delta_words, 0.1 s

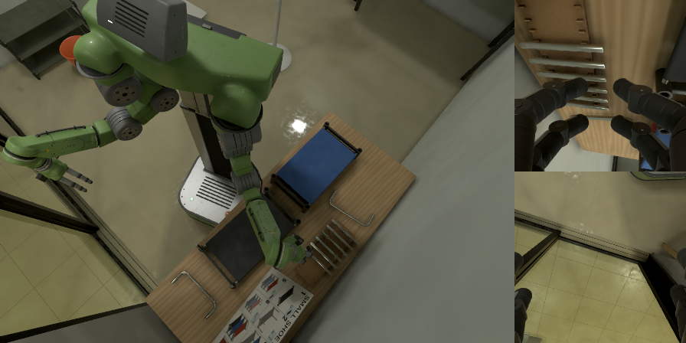R -684 1064 359, 0 100 0, 92 0 -39, 126, tips 18 -74 147, 18 74 147, -18 74 147, -18 -74 147. L 210 1159 114, 47 87 17, -61 18 77, 20, tips 19 18 147, 18 -18 147, -18 -18 147, -18 18 146. Base. Camera 1303, 3 94 35, 100 -3 0

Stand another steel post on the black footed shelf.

R right 0 L right 11 down 8 near 2 tipnear 4 ccw 8 tipleft 2 open 1t500500500i500500500m500500500r500500500 B500500500
